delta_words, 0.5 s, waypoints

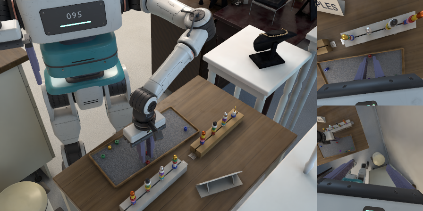R -378 583 643, 0 100 0, -95 0 -30, 128. L -41 928 669, 1 100 0, -79 0 -61, 21. Camera 966, 0 72 70, 100 0 0

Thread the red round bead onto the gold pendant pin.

R right 0 tipaway 0 L left 1 down 20 away 1 ccw 1
